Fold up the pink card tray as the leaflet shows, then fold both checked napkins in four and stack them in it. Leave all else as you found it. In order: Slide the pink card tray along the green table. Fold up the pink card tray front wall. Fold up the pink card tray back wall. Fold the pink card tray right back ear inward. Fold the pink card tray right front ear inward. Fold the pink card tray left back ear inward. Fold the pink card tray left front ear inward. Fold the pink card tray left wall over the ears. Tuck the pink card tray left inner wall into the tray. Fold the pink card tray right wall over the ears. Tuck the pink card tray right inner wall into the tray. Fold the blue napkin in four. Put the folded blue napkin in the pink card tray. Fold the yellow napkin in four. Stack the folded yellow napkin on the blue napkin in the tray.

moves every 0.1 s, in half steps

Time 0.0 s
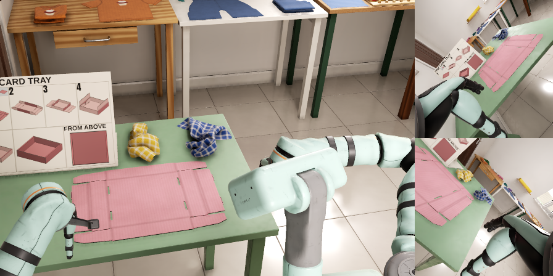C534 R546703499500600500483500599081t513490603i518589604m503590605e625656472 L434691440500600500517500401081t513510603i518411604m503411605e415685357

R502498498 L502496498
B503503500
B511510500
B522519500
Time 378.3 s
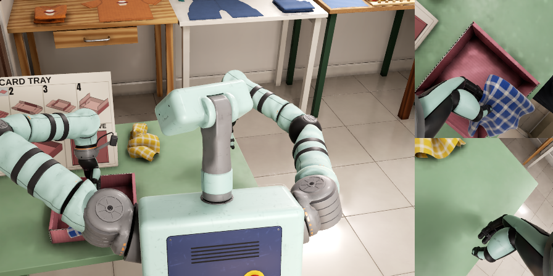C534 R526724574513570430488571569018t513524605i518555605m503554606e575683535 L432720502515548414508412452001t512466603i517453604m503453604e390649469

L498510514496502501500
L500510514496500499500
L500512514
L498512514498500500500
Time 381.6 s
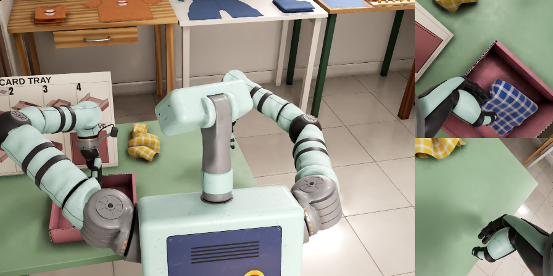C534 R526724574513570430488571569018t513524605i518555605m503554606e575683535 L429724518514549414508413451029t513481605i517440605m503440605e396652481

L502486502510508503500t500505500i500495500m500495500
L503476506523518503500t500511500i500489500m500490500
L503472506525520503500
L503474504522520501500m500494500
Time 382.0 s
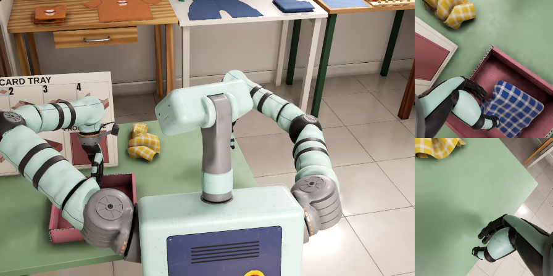C534 R526724574513570430488571569018t513524605i518555605m503554606e575683535 L429720520503562422503422438048t513491605i517430605m503431605e394650477

L502480502522522499500
L502486498520522497500
L503490495518524496500
L505494493517526494500
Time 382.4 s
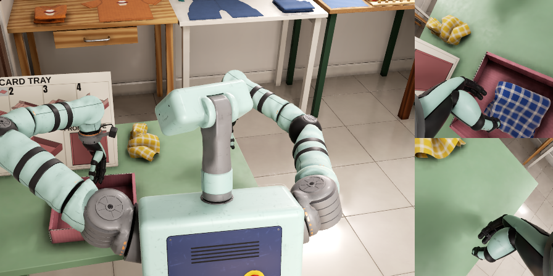C534 R526724574513570430488571569018t513524605i518555605m503554606e575683535 L429718520492574433488432427050t513492605i517429605m503429605e391650472

L503494494515526494500
L501494494515524494500
L503494494515524494500
L503494492515526494500
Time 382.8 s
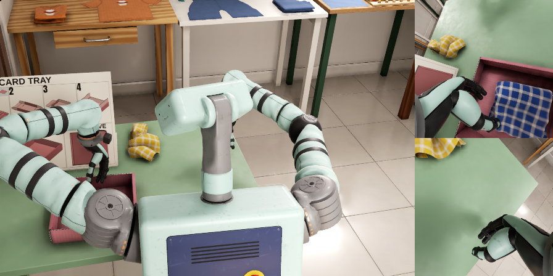C534 R526724574513570430488571569018t513524605i518555605m503554606e575683535 L429718519483582445470442424051t513492605i517429605m503429605e388652467

L503494492517526494500
L503494494517524494500
L503496494515524494500
L503496492515526494500
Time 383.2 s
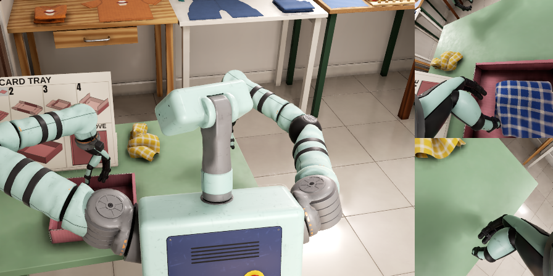C534 R526724574513570430488571569018t513524605i518555605m503554606e575683535 L429717518478589460452454425051t513492605i517429605m503429605e385654460

L501494492517526494500
L501494492515526492500
L503496492513526492500
L503498492513524490500
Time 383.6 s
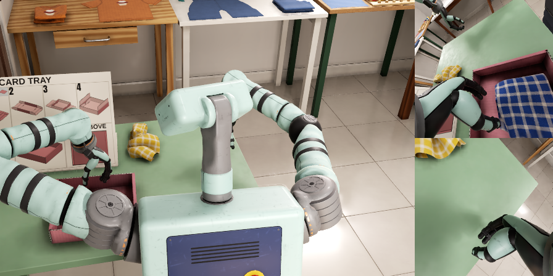C534 R526724574513570430488571569018t513524605i518555605m503554606e575683535 L429717517477594475435466432051t513492605i517429605m503429605e383655454

L501502492511524488500
L501502492510526486500
L501502492508526485500
L501502492508526487500
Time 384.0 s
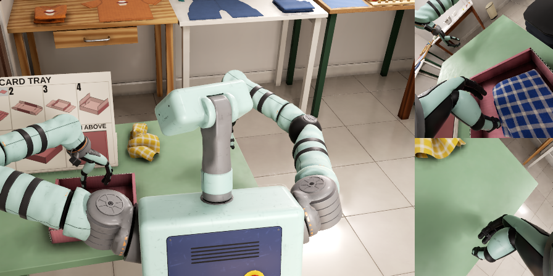C534 R526724574513570430488571569018t513524605i518555605m503554606e575683535 L429719516484598486420479444051t513492605i517429605m503429605e382657449

L501502492508526487500
L501504490508526487500
L501504490508526485500
L501502492508528485500
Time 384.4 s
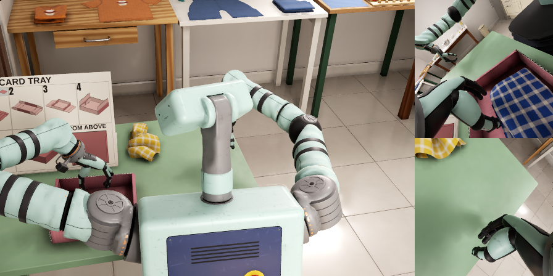C534 R526724574513570430488571569018t513524605i518555605m503554606e575683535 L429720515493600495408492461051t513492605i517429605m503429605e381659445

L501502492508526487500
L501502492509524489500
L501500496505516493500
L502498498
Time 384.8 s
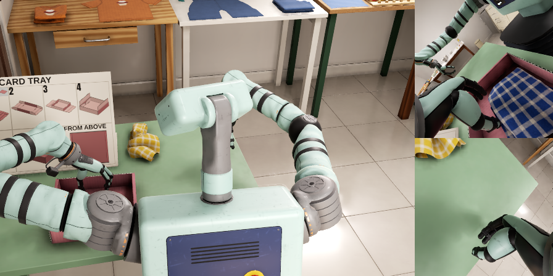C534 R526724574513570430488571569018t513524605i518555605m503554606e575683535 L429721514500600500403500475051t513492605i517429605m503429605e381659444

hold
hold
L503506494
L505516489500500498500
L504520487
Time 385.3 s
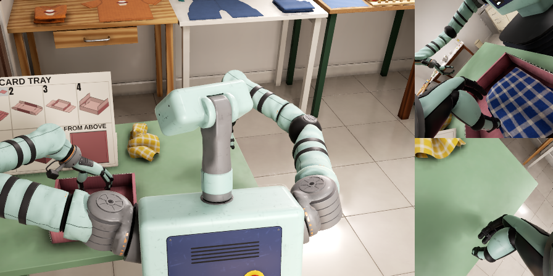C534 R526724574513570430488571569018t513524605i518555605m503554606e575683535 L429723513500600500403500475051t513492605i517429605m503429605e381660444

L505520489500498498500
L505520493
L504520497
L502522500
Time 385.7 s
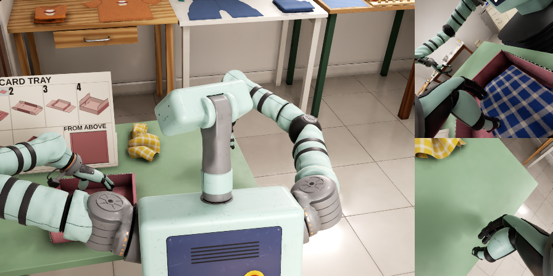C534 R526724574513570430488571569018t513524605i518555605m503554606e575683535 L430729512501600500403501474051t513492605i517429605m503429605e381661445

L500522502502500500500
L500520502
L502518500e503500520
L502510500
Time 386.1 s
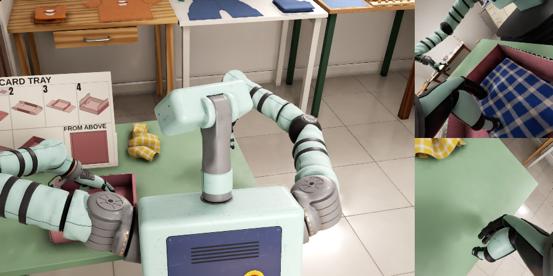C534 R526724574513570430488571569018t513524605i518555605m503554606e575683535 L430734512502600500403502474051t513492605i517429605m503429605e381661447

L502500500500500500500
hold
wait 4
L504496499
hold
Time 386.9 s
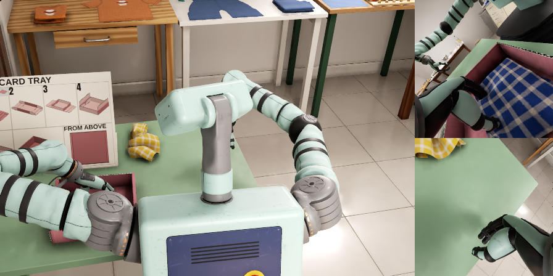C534 R526724574513570430488571569018t513524605i518555605m503554606e575683535 L430735513502600500403502474051t513492605i517429605m503429605e381661447

L502496500
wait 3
L502498498
hold
L502500498
hold
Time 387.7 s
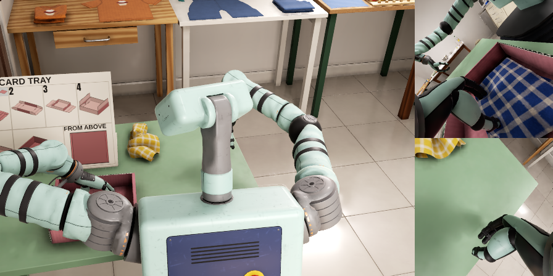C534 R526724574513570430488571569018t513524605i518555605m503554606e575683535 L430735513502600500403502474051t513492605i517429605m503429605e381661448

hold
L502500498
hold
hold
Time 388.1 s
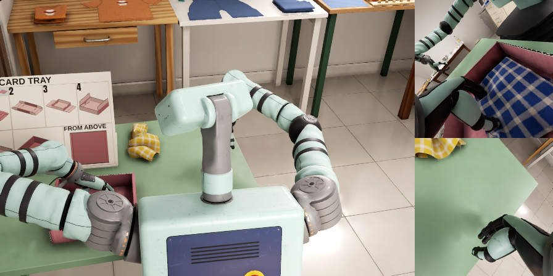C534 R526724574513570430488571569018t513524605i518555605m503554606e575683535 L430735513502600500403502474051t513492605i517429605m503429605e381661448

L504500499
hold
L502500498
hold
hold
Lt500499500
Li501501500
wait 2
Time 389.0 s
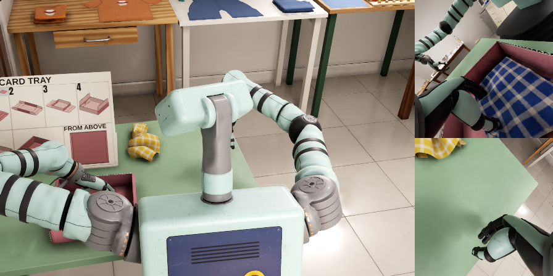C534 R526724574513570430488571569018t513524605i518555605m503554606e575683535 L430736513502600500403502474051t513492605i518429605m503429605e381661448

L502490498
L502482498
L502476500
L502468500i499500500
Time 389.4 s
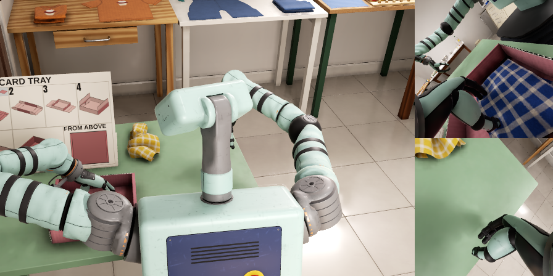C534 R526724574513570430488571569018t513524605i518555605m503554606e575683535 L430733513502600500403502474050t513492605i518430605m503429605e381661447

L502456498
L502448498
L502438498
L502438498
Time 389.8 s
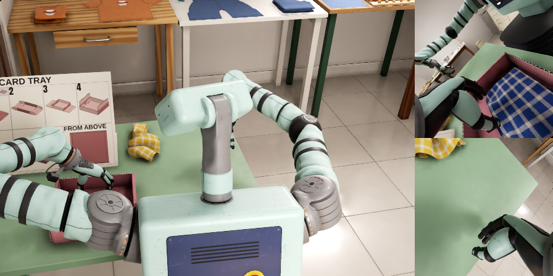C534 R526724574513570430488571569018t513524605i518555605m503554606e575683535 L430722513502600501403502474050t513492605i517430605m503429605e381659443

L504460499
hold
hold
hold
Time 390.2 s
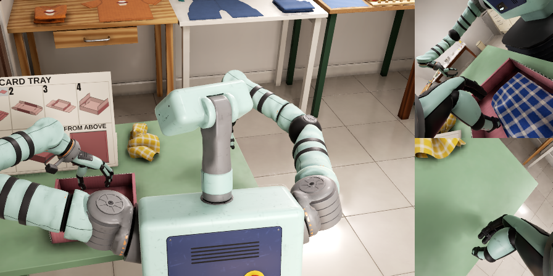C534 R526724574513570430488571569018t513524605i518555605m503554606e575683535 L430717513502600500403502474050t513492605i517430605m503429605e381659442

L511492509502486498500t500497500i500503500m500503500
L521488521504472497500t500495500i500505500m500505500
L524488525504470497500i500505500m500505500
L526488525503470495500t500496500i500504500m500505500
